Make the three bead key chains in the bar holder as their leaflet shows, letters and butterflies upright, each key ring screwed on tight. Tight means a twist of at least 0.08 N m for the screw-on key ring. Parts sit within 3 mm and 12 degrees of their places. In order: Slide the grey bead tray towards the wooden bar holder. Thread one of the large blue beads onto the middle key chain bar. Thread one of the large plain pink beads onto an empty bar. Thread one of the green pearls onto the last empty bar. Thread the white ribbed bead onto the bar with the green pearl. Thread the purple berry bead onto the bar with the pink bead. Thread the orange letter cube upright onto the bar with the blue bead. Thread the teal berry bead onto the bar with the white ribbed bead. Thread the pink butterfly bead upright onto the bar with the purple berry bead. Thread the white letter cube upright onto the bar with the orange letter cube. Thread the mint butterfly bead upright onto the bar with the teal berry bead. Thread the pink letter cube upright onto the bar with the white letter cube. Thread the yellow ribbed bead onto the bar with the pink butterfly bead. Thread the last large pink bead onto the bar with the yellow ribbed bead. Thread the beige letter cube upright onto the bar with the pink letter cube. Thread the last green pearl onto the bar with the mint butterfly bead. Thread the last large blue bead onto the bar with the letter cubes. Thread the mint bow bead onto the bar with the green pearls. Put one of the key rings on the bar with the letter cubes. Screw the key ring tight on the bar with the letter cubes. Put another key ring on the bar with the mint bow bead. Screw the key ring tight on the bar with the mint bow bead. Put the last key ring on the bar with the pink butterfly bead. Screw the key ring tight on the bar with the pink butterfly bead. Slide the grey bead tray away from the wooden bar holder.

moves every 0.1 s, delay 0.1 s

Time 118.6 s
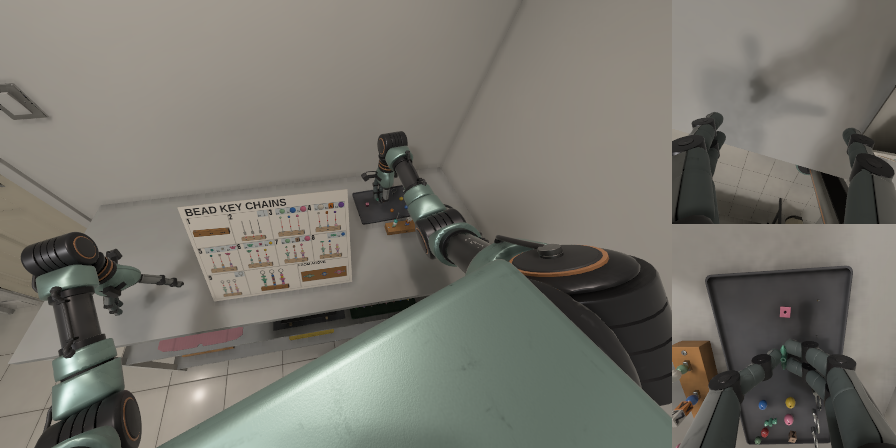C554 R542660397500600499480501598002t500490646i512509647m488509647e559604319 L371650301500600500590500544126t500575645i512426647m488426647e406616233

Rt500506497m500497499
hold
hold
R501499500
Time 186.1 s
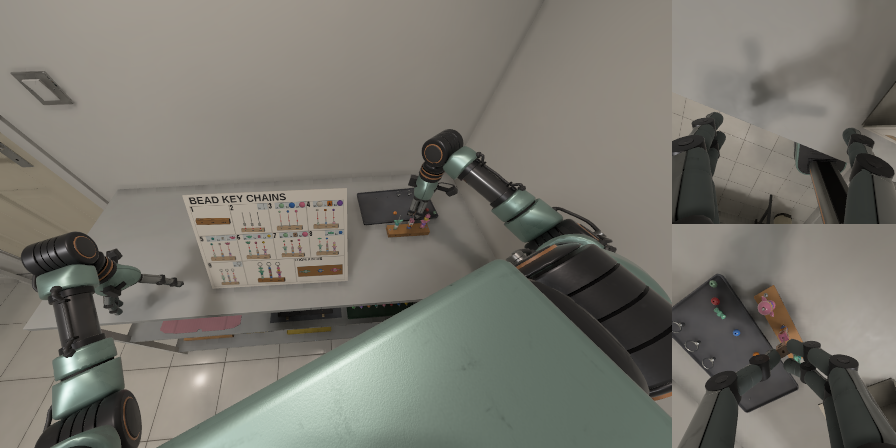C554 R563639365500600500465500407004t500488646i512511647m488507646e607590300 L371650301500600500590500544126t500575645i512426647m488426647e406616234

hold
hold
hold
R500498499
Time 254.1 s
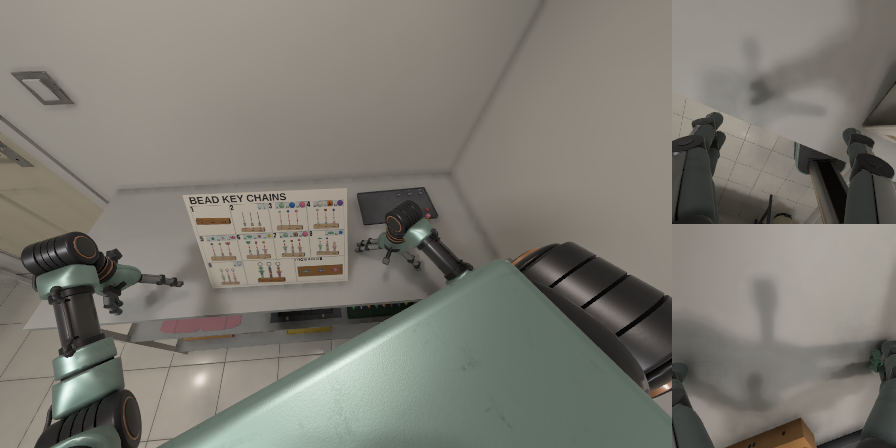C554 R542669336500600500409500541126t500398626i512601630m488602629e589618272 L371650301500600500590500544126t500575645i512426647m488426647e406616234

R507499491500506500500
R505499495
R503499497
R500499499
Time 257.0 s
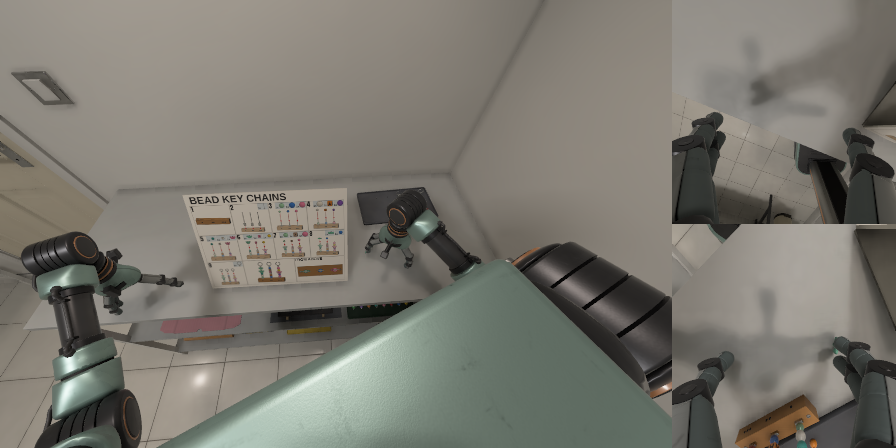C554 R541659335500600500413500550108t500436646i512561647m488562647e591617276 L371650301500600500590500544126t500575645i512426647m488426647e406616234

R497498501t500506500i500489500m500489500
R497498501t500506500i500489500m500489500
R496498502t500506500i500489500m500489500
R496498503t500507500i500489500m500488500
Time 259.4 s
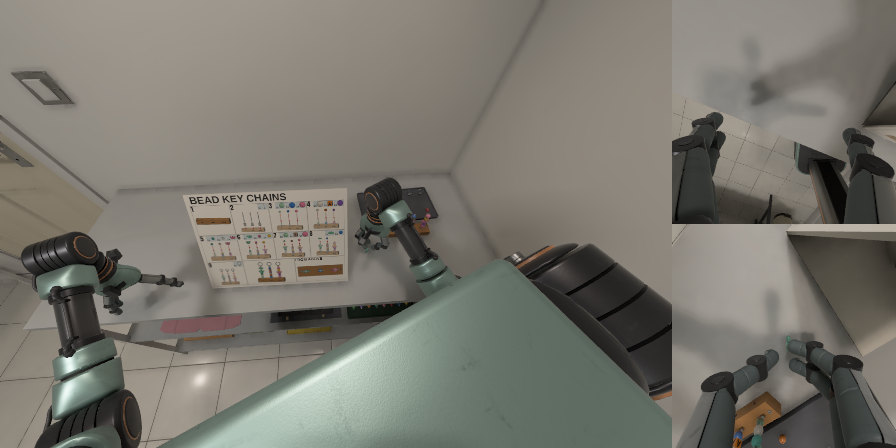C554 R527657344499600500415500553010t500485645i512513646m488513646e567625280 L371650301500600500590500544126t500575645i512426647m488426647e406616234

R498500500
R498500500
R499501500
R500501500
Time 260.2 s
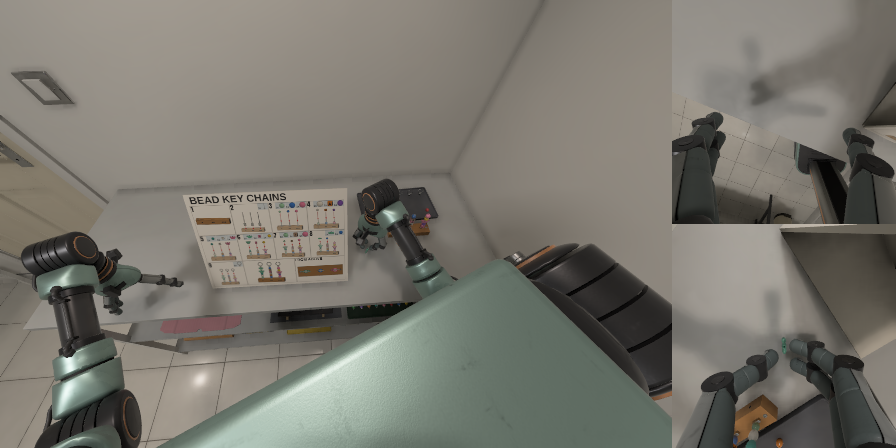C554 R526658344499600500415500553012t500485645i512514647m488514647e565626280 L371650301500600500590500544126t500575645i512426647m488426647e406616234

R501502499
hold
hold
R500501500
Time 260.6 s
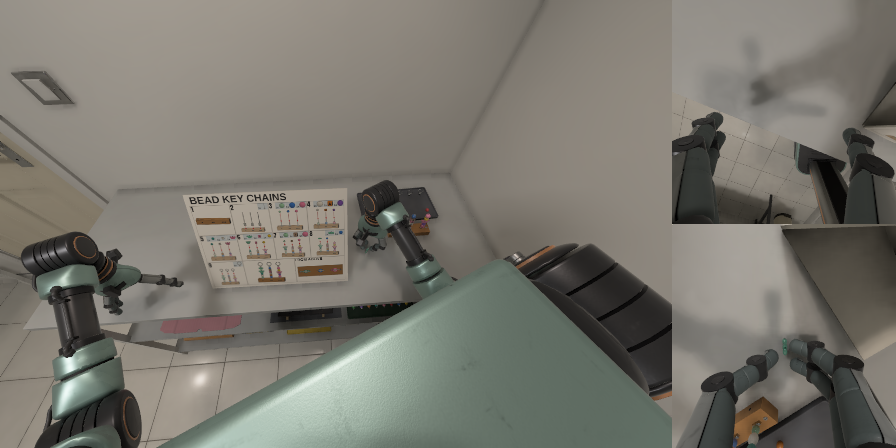C554 R526659344500600500415500553012t500485645i512514647m488514647e565626279 L371650301500600500590500544126t500575645i512426647m488426647e406616234

R500507500
R501512499500500499500
R501513499
R500511499
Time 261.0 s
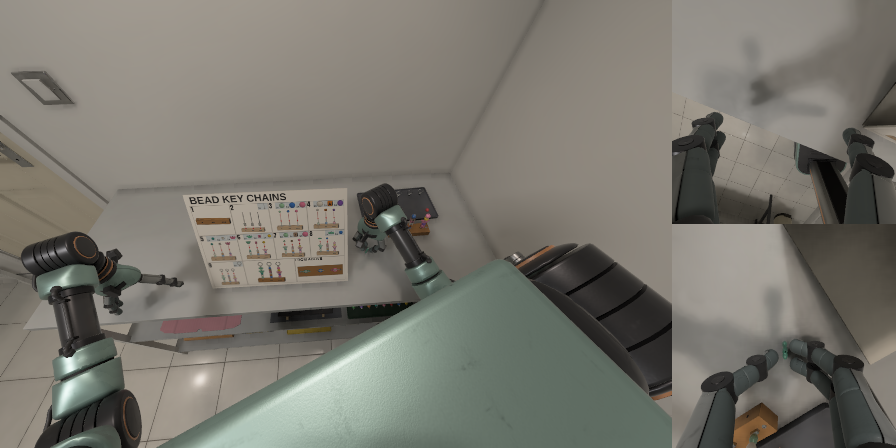C554 R526663344500600500415501553012t500485645i512514647m488514647e564626278 L371650301500600500590500544126t500575645i512426647m488426647e406616234

hold
R501501499
hold
hold
Rt500504500i500495500m500495500
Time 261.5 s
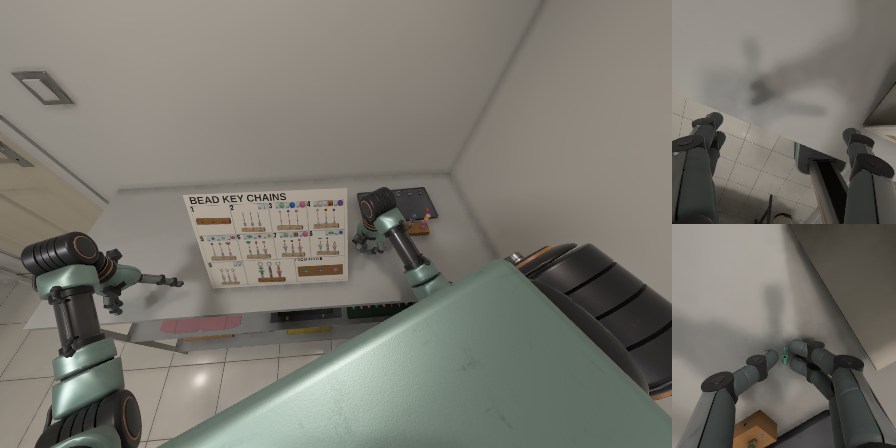C554 R526665345500600500415500553011t500485645i512514647m488514647e564626277 L371650301500600500590500544126t500575645i512426647m488426647e406616234

hold
Rt500505500i500495500m500495500
Rt500504500i500495500m500495500
Rt500502500i500495500m500495500
Ri500498499m500498499
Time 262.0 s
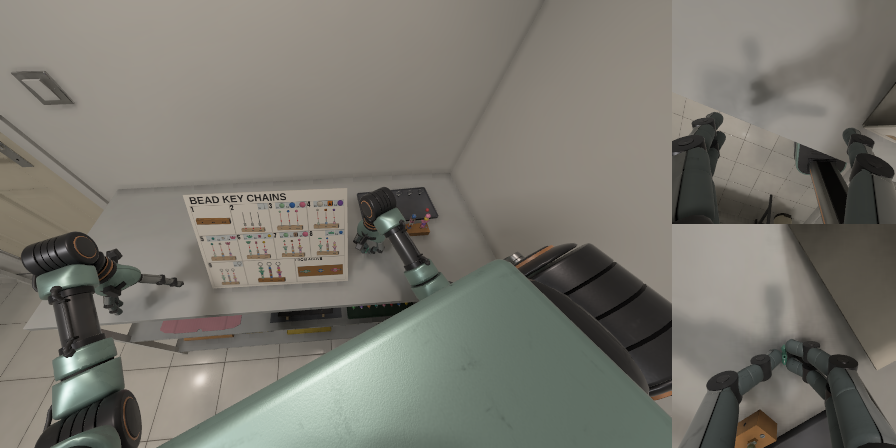C554 R526665345500600500415500553003t500489646i512510647m488509647e564626277 L371650301500600500590500544126t500575645i512426647m488426647e406616234

Rt500502499
hold
hold
hold
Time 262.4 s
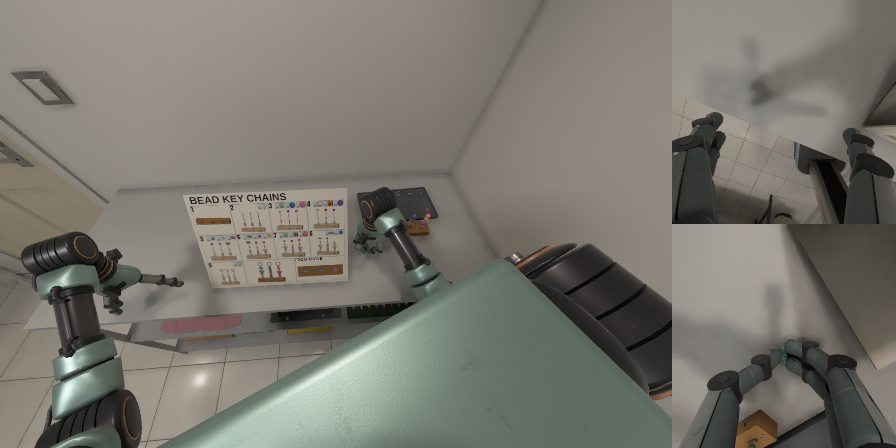C554 R526665344501600500415501553002t500490646i512509647m488509647e564626277 L371650301500600500590500544126t500575645i512426647m488426647e406616234

R500490499
R500482499500501501500
R501486500
R501494500
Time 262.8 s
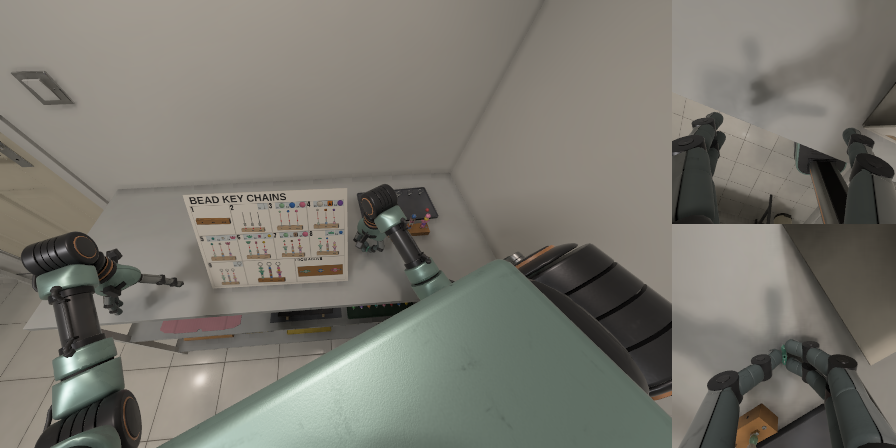C554 R526661344500600500415500553002t500490646i512509647m488509647e565626279 L371650301500600500590500544126t500575645i512426647m488426647e406616234

hold
hold
R512490501500505500500
R524480503501512501500
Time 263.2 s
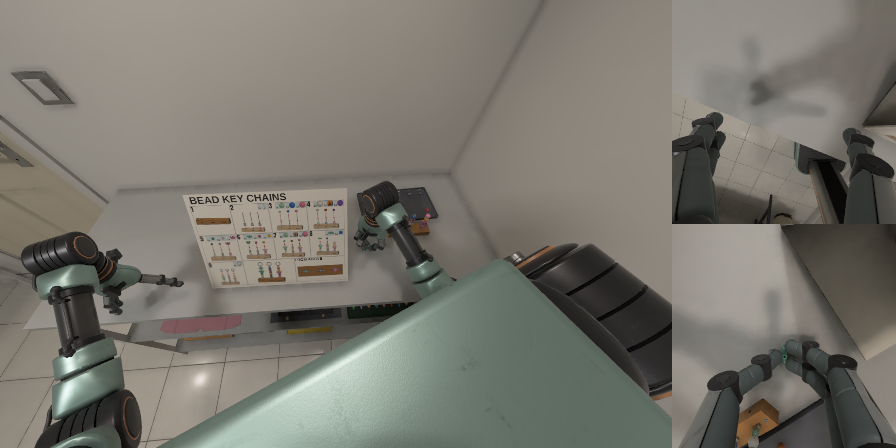C554 R526660344500600500415500553002t500490646i512509647m488509647e565626279 L371650301500600500590500544126t500575645i512426647m488426647e406616234

R532473508502522502500
R536469512502531502500
R537464519502539502500
R535462526503543502500
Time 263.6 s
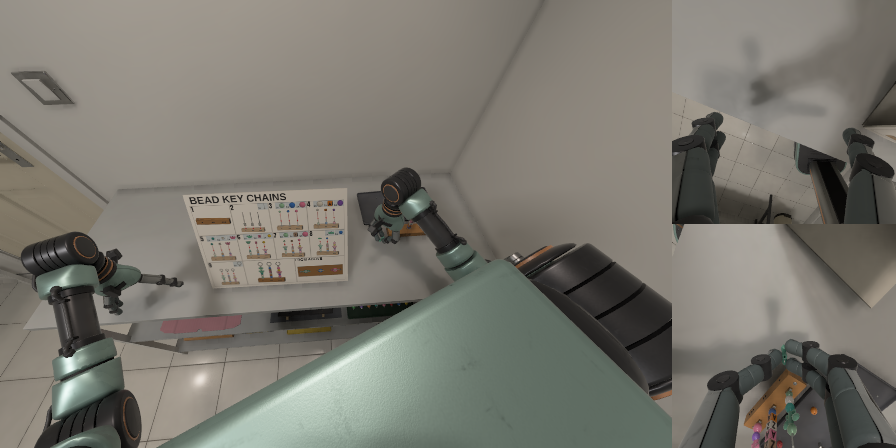C554 R539649348498600503436497577002t500490646i512509647m488509647e587615288 L371650301500600500590500544126t500575645i512426647m488426647e406616234

R530466532503539502500
R523475533503529501500
R515489525502518500500
R508502515501508500500
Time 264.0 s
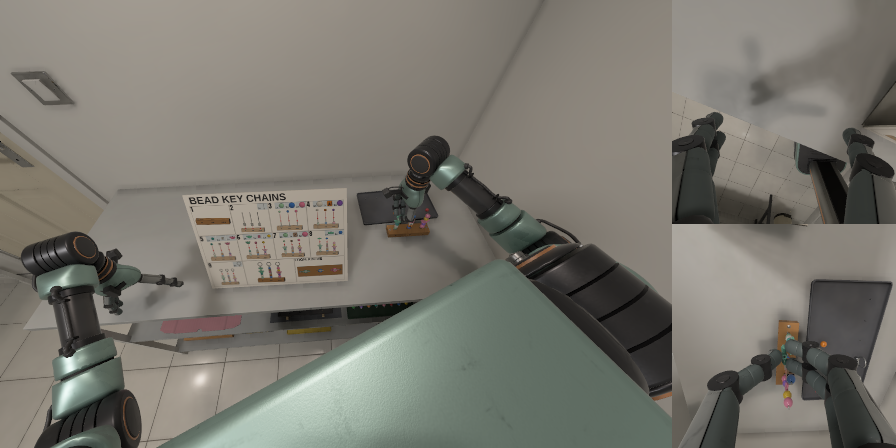C554 R551636361499600508486492599002t500490646i512509647m488509647e603596299 L371650301500600500590500544126t500575645i512426647m488426647e406616234

R503508505
hold
R500500499501500500500
hold
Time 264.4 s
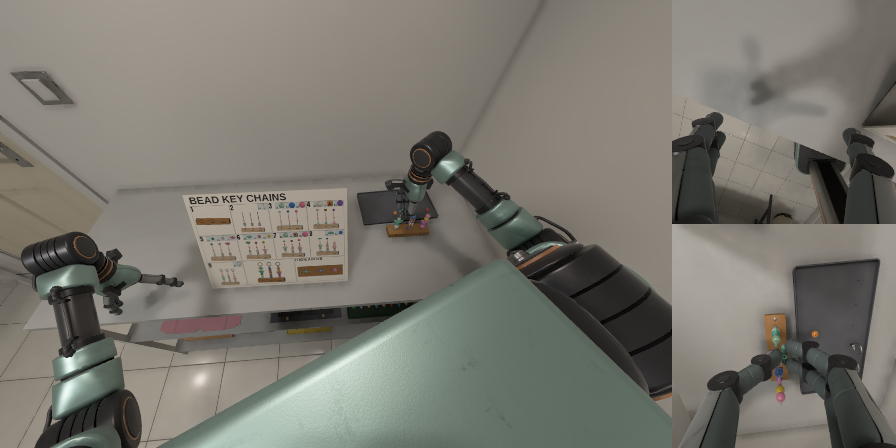C554 R554637365499600508493492599002t500490646i512509647m488509647e602597300 L371650301500600500590500544126t500575645i512426647m488426647e406616234

hold
R498501496
R496503492
R496504492
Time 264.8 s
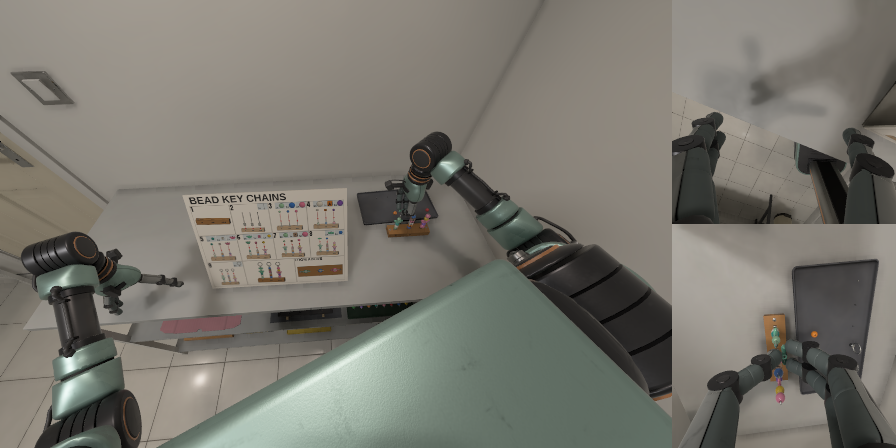C554 R553638365499600509493491599002t500490646i512509647m488509647e602598299 L371650301500600500590500544126t500575645i512426647m488426647e406616234

R498504495
R500503498
hold
R500500499
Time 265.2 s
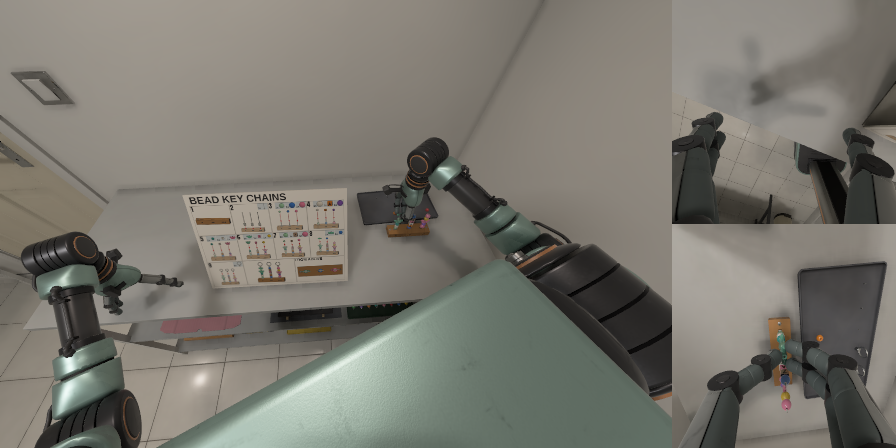C554 R552640363499600509493491599002t500490646i512509647m488509647e602599298 L371650301500600500590500544126t500575645i512426647m488426647e406616234

hold
hold
hold
R501505499
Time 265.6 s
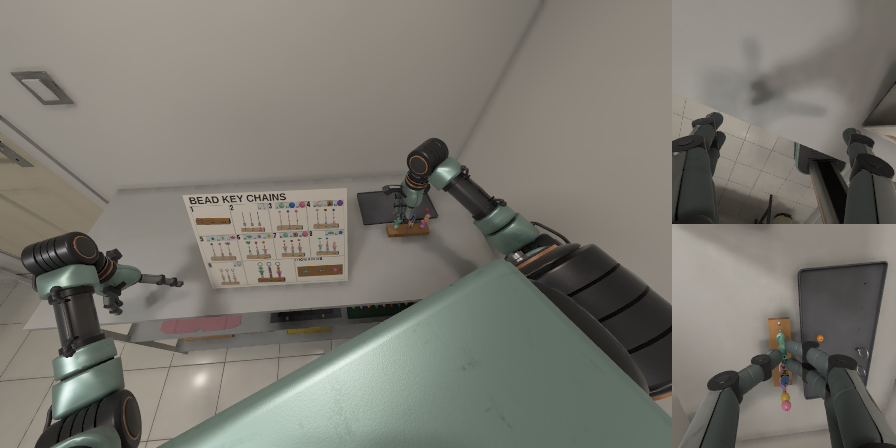C554 R552640363499600509493491599002t500490646i512509647m488509647e601599298 L371650301500600500590500544126t500575645i512426647m488426647e406616234

R501510499
R500507498
R500501498
hold
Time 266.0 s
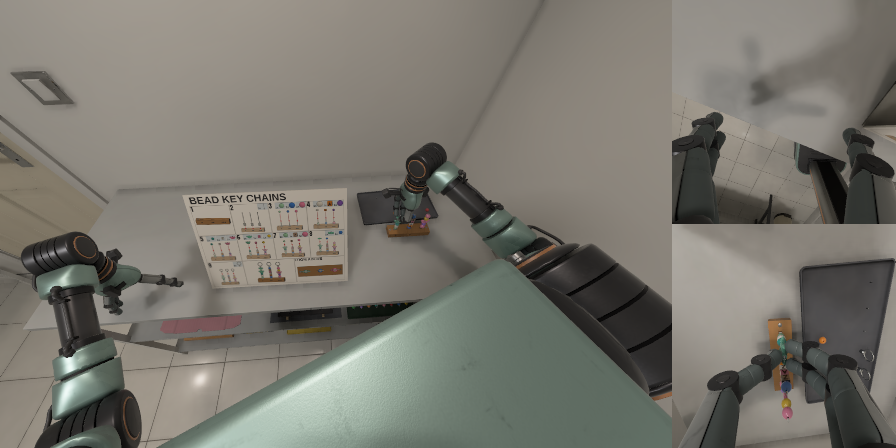C554 R552643363499600509493491599002t500490646i512509647m488509647e601601297 L371650301500600500590500544126t500575645i512426647m488426647e406616234

hold
Ri500499500m500499500
Rt500499500i500499500m500499500
Rt500498500i500502500m500502500
Rt500497500i500503500m500503500
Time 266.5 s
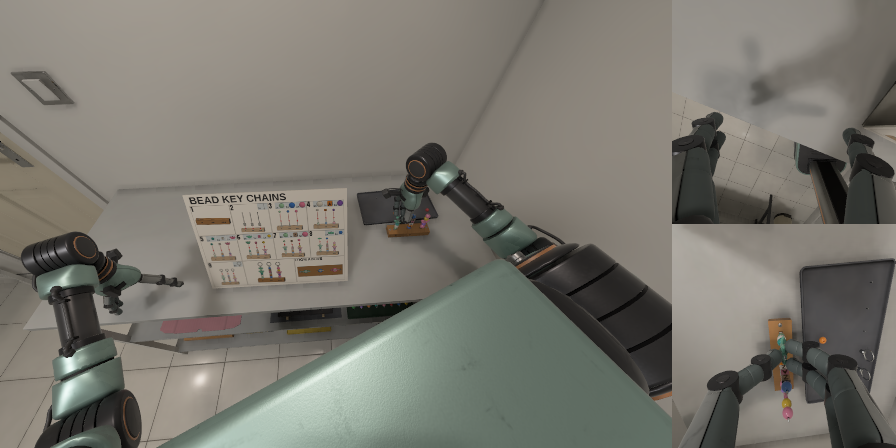C554 R552643363499600509493491599003t500489646i512509647m488509647e601601297 L371650301500600500590500544126t500575645i512426647m488426647e406616234

Rt500496500i500505500m500505500
hold
hold
hold
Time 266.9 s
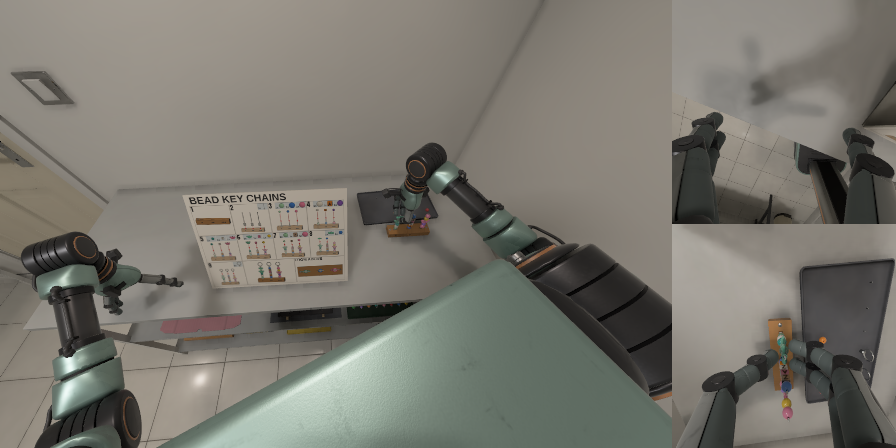C554 R552643363499600509493491599012t500485646i512514647m488514647e601601297 L371650301500600500590500544126t500575645i512426647m488426647e406616234

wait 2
R500488500
R501477503
R504479515499500500500
R508489530
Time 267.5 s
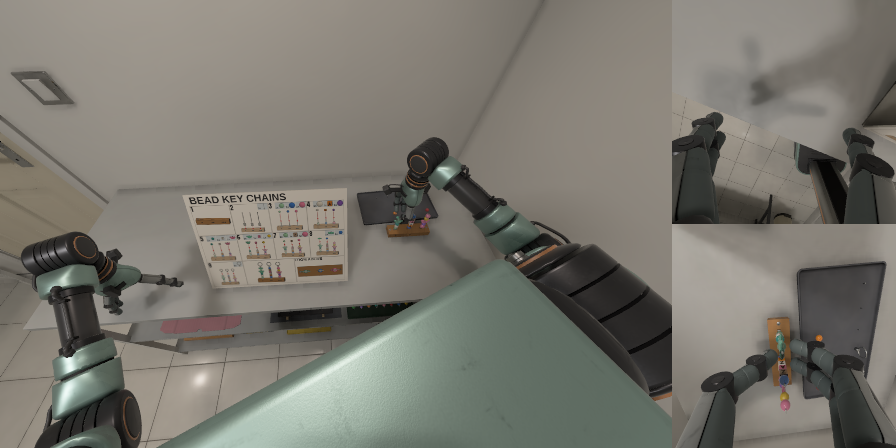C554 R552638364499600509493491599013t500485646i512514647m488514647e602598299 L371650301500600500590500544126t500575645i512426647m488426647e406616234

R512500545498499500500
R514508554497498499500
R512514553497498499500
R511516548497498499500
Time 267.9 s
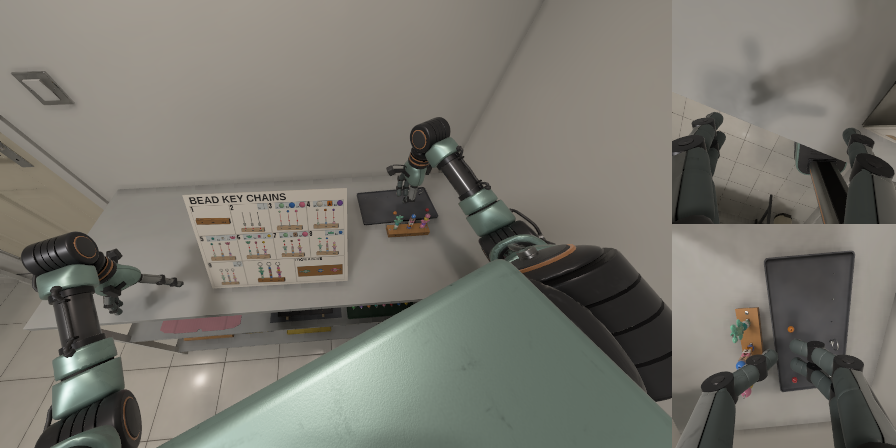C554 R557638382499600505492495600013t500485646i512514647m488514647e589601309 L371650301500600500590500544126t500575645i512426647m488426647e406616234

R510516540498498499500
R509518535
R508519530500499499500
R506520522
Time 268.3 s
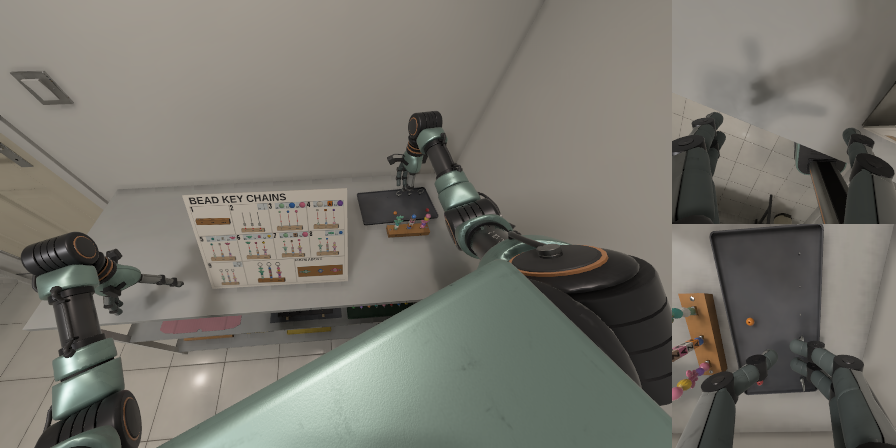C554 R562645401499600500489500599013t500485646i512514647m488514647e573597322 L371650301500600500590500544126t500575645i512426647m488426647e406616233

R503521513
R502515505501500499500
hold
hold
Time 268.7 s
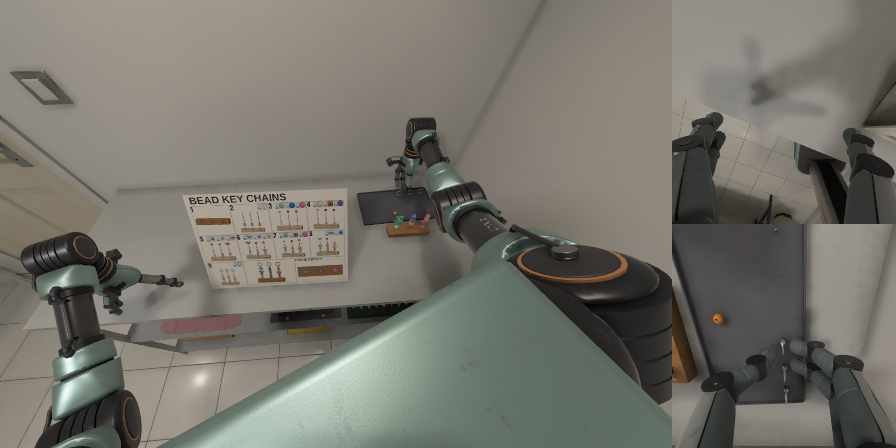C554 R563654408499600499489501599013t500485646i512514647m488514647e566592328 L371650301500600500590500544126t500575645i512426647m488426647e406616233

R500499499
hold
R500502499
R501510498
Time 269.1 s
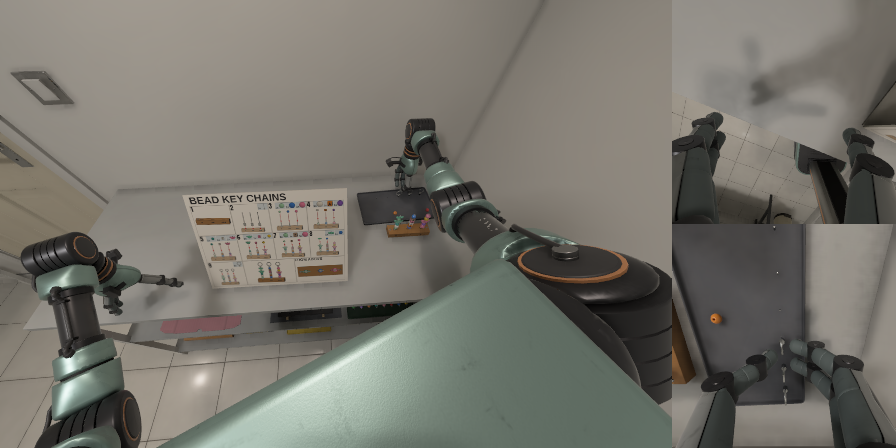C554 R563654408500600500489500599013t500485646i512514647m488514647e565592328 L371650301500600500590500544126t500575645i512426647m488426647e406616233

R501516498
R500516498
R500512499
R500506498
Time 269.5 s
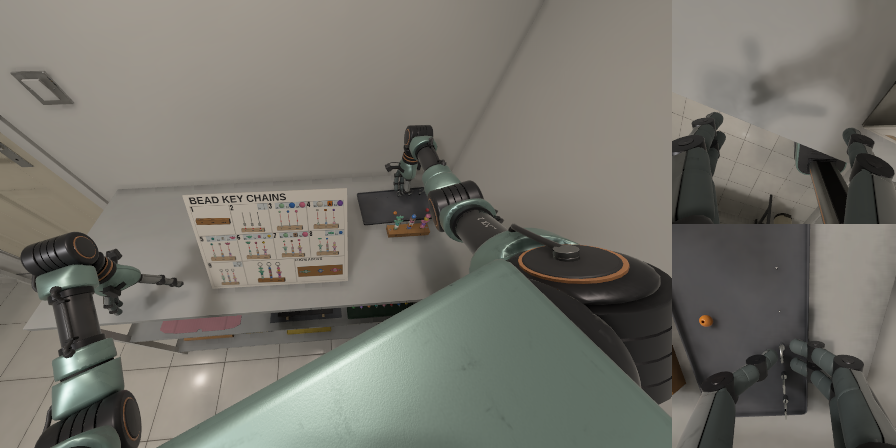C554 R563660408500600500489500599013t500485646i512514647m488514647e564591329 L371650301500600500590500544126t500575645i512426647m488426647e406616233

hold
hold
hold
hold
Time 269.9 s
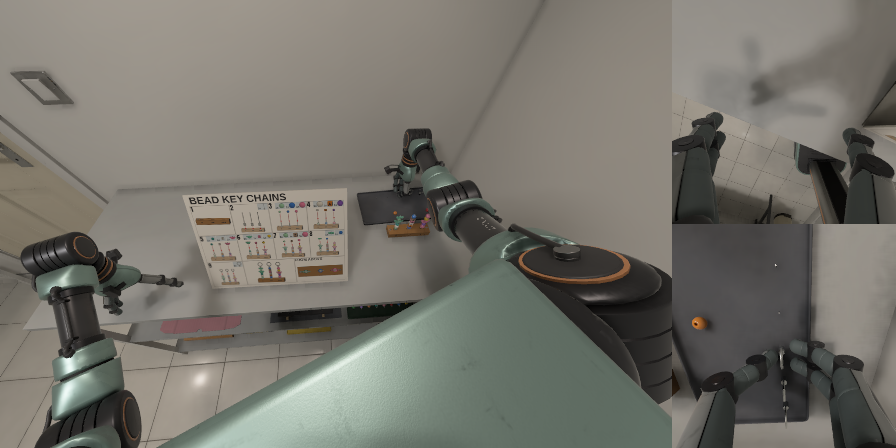C554 R563662408500600500489500599013t500485646i512514647m488514647e563591329 L371650301500600500590500544126t500575645i512426647m488426647e406616233

Rt500506500i500494500m500494500
hold
Rt500506500i500494500m500494500
Rt500506500i500494500m500494500
Rt500502499i500498499m500498499
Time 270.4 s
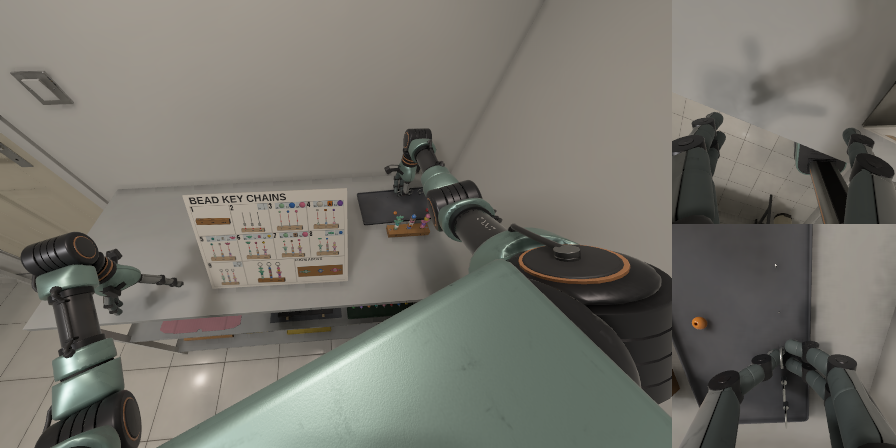C554 R563662408500600500489500599001t500491646i512509647m488509647e563591329 L371650301500600500590500544126t500575645i512426647m488426647e406616233

Rt500505498i500495498m500495498
Rt500507496i500494497m500494497
R500498499t500507497
R500495499t500505498
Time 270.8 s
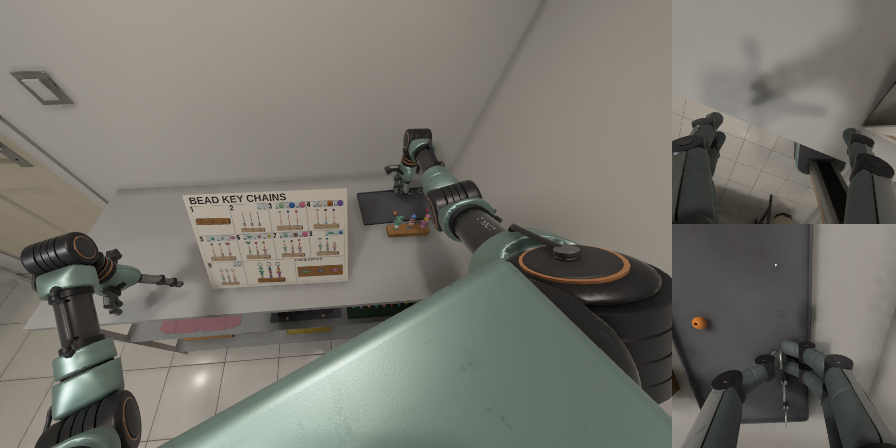C554 R564662408500600500489500599000t500494644i512505646m488505646e563591329 L371650301500600500590500544126t500575645i512426647m488426647e406616233

R500491499
R500487498i500496499m500496499
R500485498
R500486498
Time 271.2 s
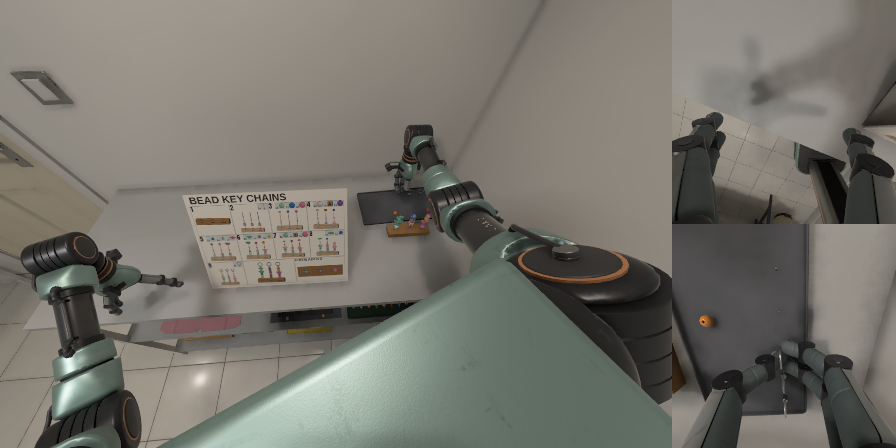C554 R563658408500600500488500599000t500494645i512505646m488505646e564592328 L371650301500600500590500544126t500575645i512426647m488426647e406616233

R500491499
hold
hold
R500499498
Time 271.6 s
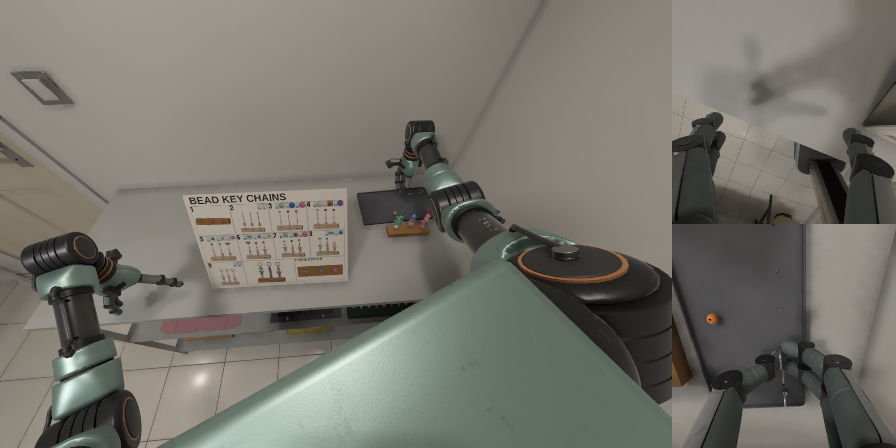C554 R563656408500600500489500599000t500494645i512505646m488504646e565592328 L371650301500600500590500544126t500575645i512426647m488426647e406616233

hold
R501496495500497500500t500507497i500495498m500495498
R501490487500489500500i500494498
R500486479500479500500
R500486476500468500500t500507497
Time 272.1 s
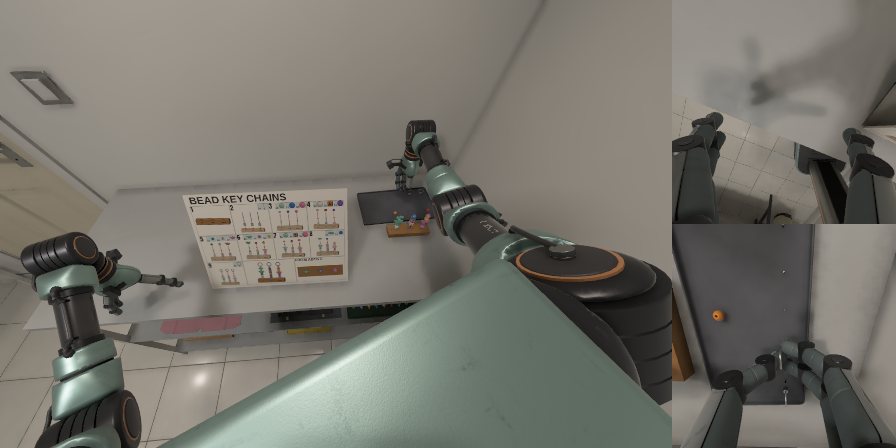C554 R564654406500600500481500598000t500494645i512505646m488504646e568594326 L371650301500600500590500544126t500575645i512426647m488426647e406616233

R501486478500461500500i500494497
R500487479499457500500
R500488481499458500500
R500489482499458501500
